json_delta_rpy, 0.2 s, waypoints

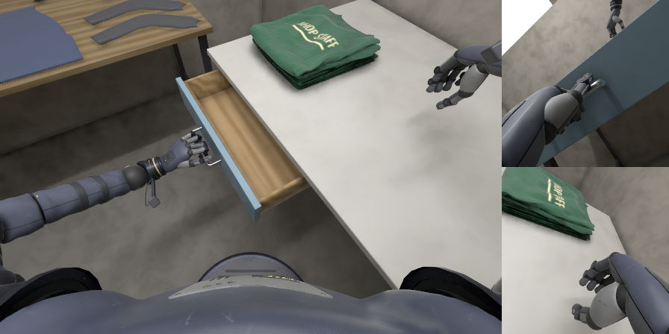R 480 -403 927, 9 0 -100, 100 -1 9, 30, tips 15 25 124, 21 69 125, 4 70 125, -12 70 121, -28 72 109. L 489 133 674, 39 -73 -57, -26 51 -82, 0, tips 64 -96 79, 22 -55 86, 5 -54 74, -12 -53 86, -32 -65 88. Base. Head 0 60. Camera 117 -2 1251, 50 0 -87, 0 -100 0

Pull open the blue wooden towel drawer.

{"right": {"position": {"x": -0.5, "y": 1.1, "z": 0.8}, "rotation": {"roll": -0.2, "pitch": 0.0, "yaw": -0.1}, "thumb": {"thumb_x": 0.1, "thumb_y": -0.2, "thumb_z": 0.0}, "little": {"little_x": 0.1, "little_y": 0.2, "little_z": 0.0}}, "left": {"position": {"x": -11.6, "y": 22.9, "z": 0.2}, "rotation": {"roll": -0.7, "pitch": -0.6, "yaw": 1.2}, "thumb": {"thumb_x": -0.2, "thumb_y": 0.2, "thumb_z": 0.2}, "index": {"index_x": 0.0, "index_y": 2.0, "index_z": -2.0}, "middle": {"middle_x": 0.0, "middle_y": 0.1, "middle_z": -1.4}, "ring": {"ring_x": 0.1, "ring_y": 0.4, "ring_z": -0.9}, "little": {"little_x": 0.3, "little_y": 1.9, "little_z": -1.7}}}
